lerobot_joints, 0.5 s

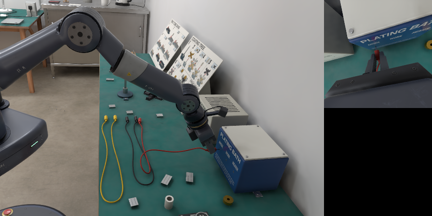R joints -26 67 50 8 34 -14, 699 334 70, 41 29 -87, 57 -82 -1, 13. Torso joints 519. Base. Camera 767 -403 604, -29 83 -48, 92 37 9
{"j1.pos": -26.2, "j2.pos": 67.1, "j3.pos": 49.7, "j4.pos": 8.3, "j5.pos": 33.8, "j6.pos": -14.3, "grip.pos": 12, "t1.pos": 519.2, "forward.pos": 0.0, "left.pos": 0.0, "turn_left.pos": 0.0}

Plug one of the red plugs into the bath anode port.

{"j1.pos": -26.3, "j2.pos": 68.7, "j3.pos": 46.4, "j4.pos": 7.9, "j5.pos": 35.5, "j6.pos": -13.7, "grip.pos": 0, "t1.pos": 519.2, "forward.pos": 0.0, "left.pos": 0.0, "turn_left.pos": 0.0}
